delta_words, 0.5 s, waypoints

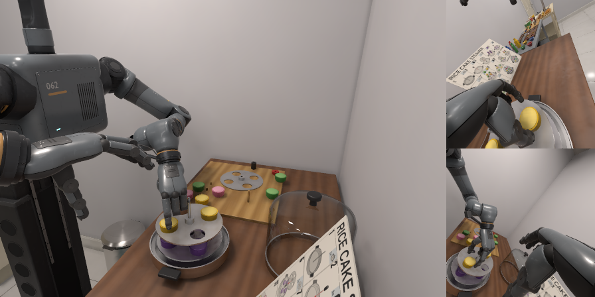R -183 212 391, 35 86 37, 60 -50 62, 96, tips 17 -13 122, 29 106 123, 6 107 125, -18 107 121. L -134 411 591, 1 100 -1, -36 1 93, 39, tips 17 -8 123, 27 -84 125, 6 -44 74, -13 -40 66. Base. Camera 544, 0 35 94, 100 -1 0

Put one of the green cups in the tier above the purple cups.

R right 0 L right 60 up 57 away 52 tipaway 0t500501500i500499501m500500499r500500500 B500500500
